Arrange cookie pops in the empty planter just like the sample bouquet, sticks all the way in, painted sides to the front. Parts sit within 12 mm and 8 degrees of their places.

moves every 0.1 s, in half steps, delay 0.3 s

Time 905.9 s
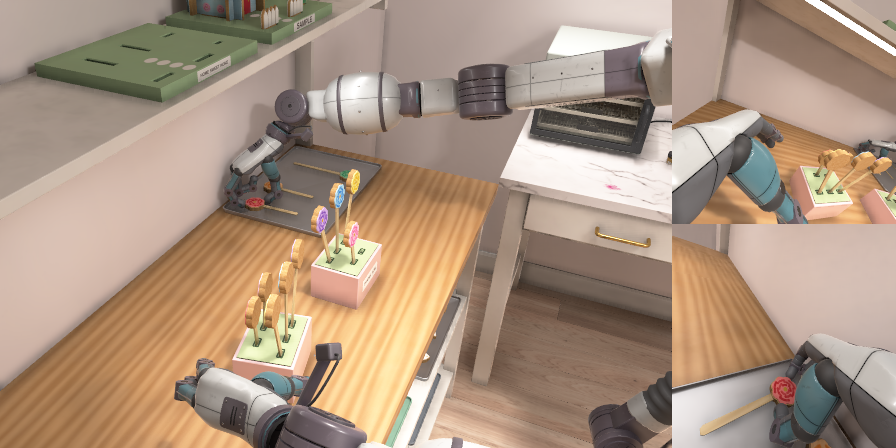C532 R455693583505599487406500466028t523525637i524591638m508554585e584616580 L475652400511558581599500487119t521514652i530370654m506370654e603634316

Rt500504498m500501497
hold
Ri500497499
hold
Rt501503499m499498499
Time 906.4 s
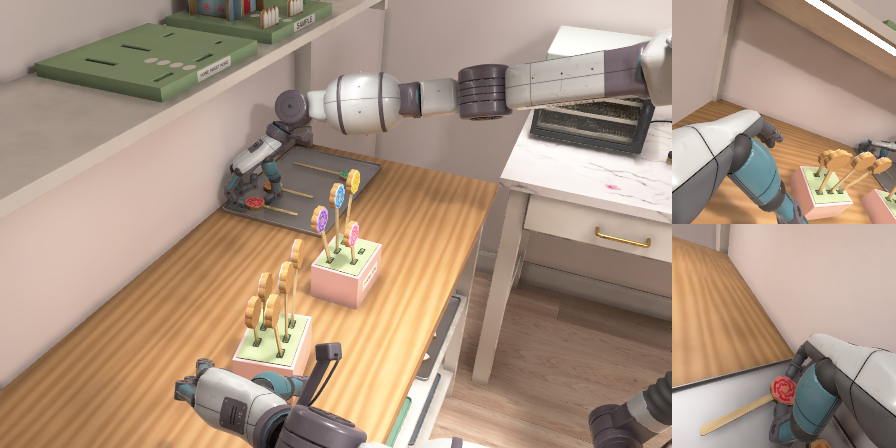C532 R455693583505599487406500466027t524525637i525591637m508555580e584616580 L475652400511558581599500487119t521514652i530370654m506370654e603634316

hold
hold
Rm500498500
hold
Rm500499501
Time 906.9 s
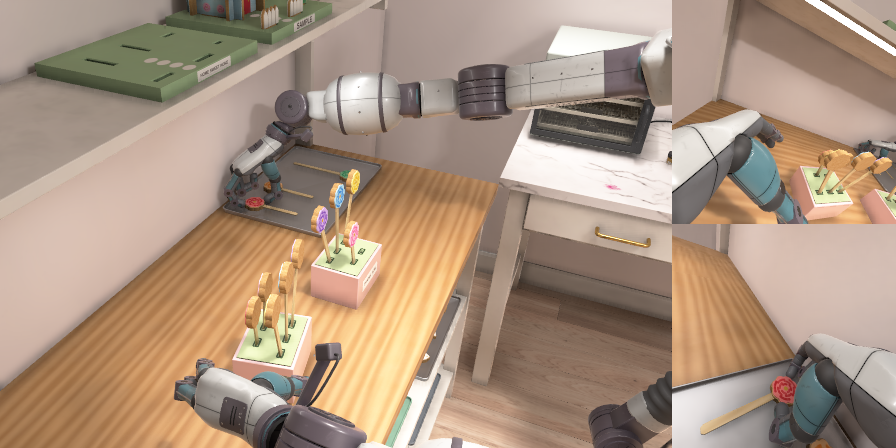C532 R455693583505599487406500466026t524526636i524591637m508554578e584616580 L475652400511558581599500487119t521514652i530370654m506370654e603634316

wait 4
R504480499
R511460494502500500500e527484537
R523446485507502507500e554484567
R534448475510504512500e574484581
R550452467514506514500
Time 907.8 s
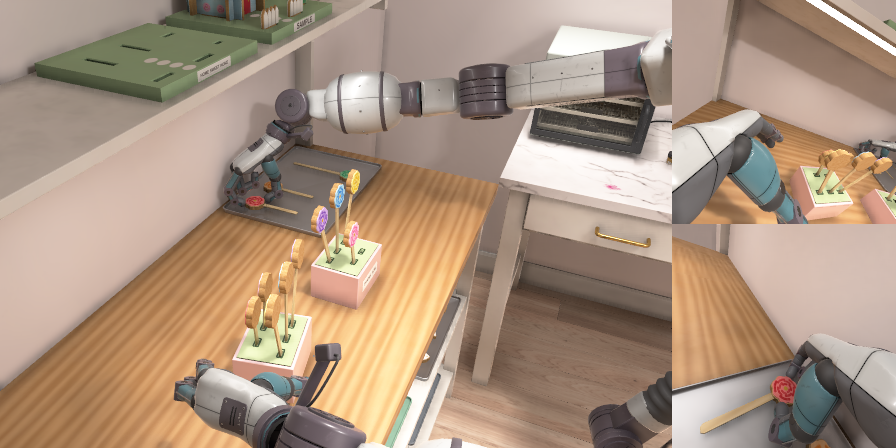C532 R456691582505599488406500466026t524526635i524591637m508552579e584616581 L475653400511558581599500487119t521514652i530370654m506370654e603634316

R557450460517506519500
R566450456521506522500
R575454449524506526500e591470567
R582452444526506528500e588476558
R588452441526504530500
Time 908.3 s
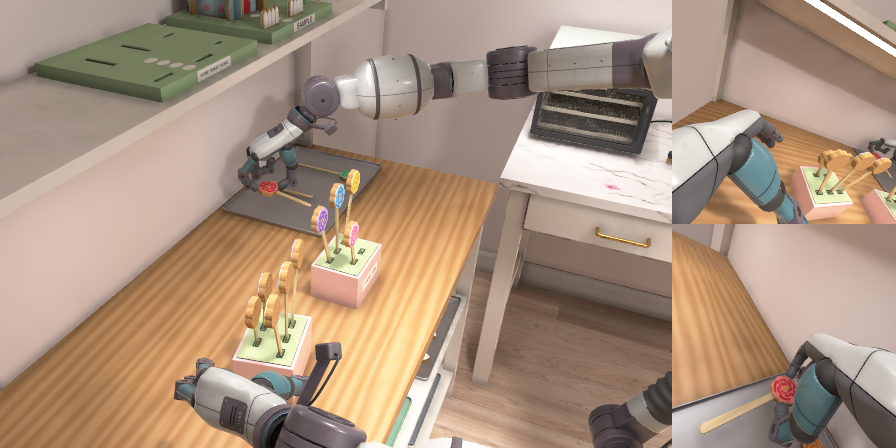C532 R466678576492600501405493470026t524526635i524591637m508552579e603610600 L475652400511557581599500487119t521514652i530370654m506370654e603634316

R594456442526502530500
R596448444527500533500
R602446445529500537500
R604444445526498541500e581502523
R605440450524494542500
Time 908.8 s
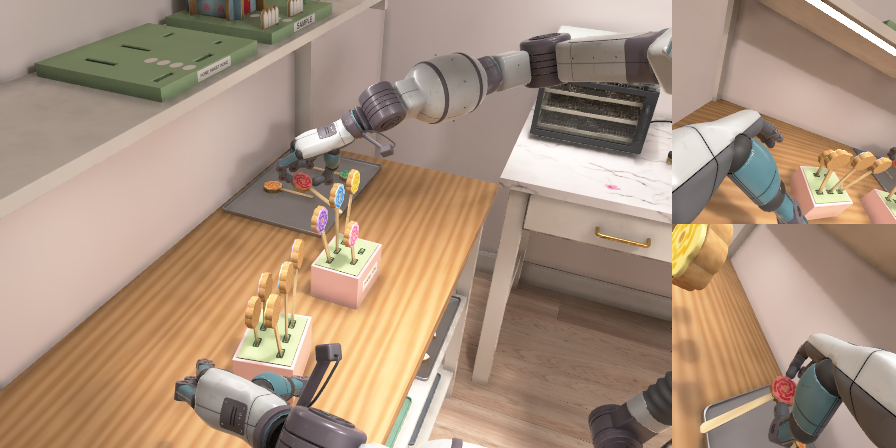C532 R487666563467591524408475470026t524526635i524591637m508552579e626607614 L475652400511557581599500487119t521514652i530370654m506370654e603634316

R602434457521492544500
R597430465515492545500
R588422467511490546500
R572414465509488548500e556472515
R548428453505488547500e528500502
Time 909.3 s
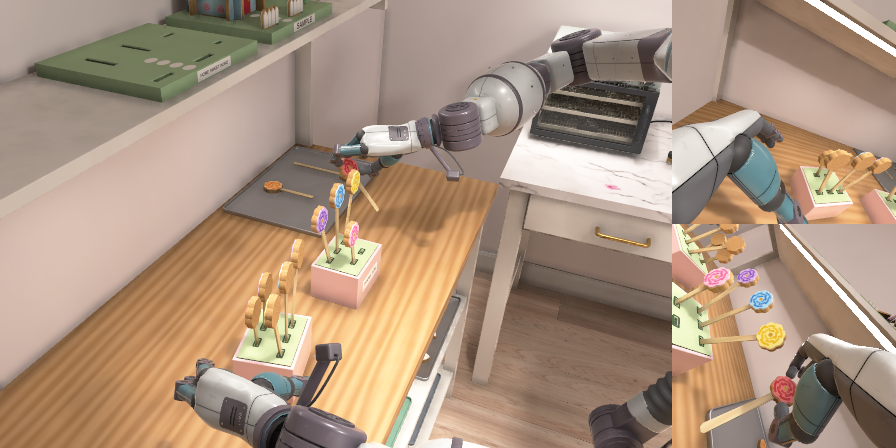C532 R512649551436567538424450459026t524526635i524591637m508552579e647607620 L475652400511557581599500487119t521514652i530370654m506370654e603634317

R513470427501490547500e489566478
R490516411499492544500e465620454
R479544412498494540500e459636441
R480548424496494536500e465620440
R484546435495494532500e471600443
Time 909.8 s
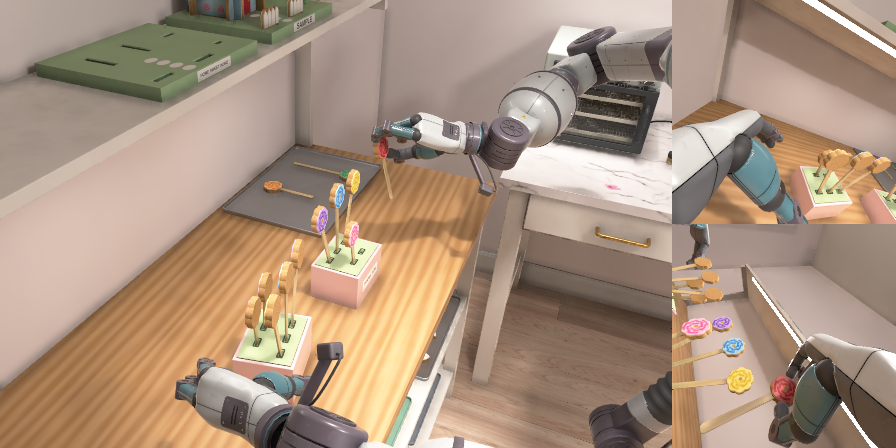C532 R524632536411534532454427450026t524526635i524591637m508552579e658606622 L476652400511558581599500487119t521514652i530370654m506370654e603634317

R486536447496496526500
R486528459497498518500
R486520472498498510500
R490510486
hold
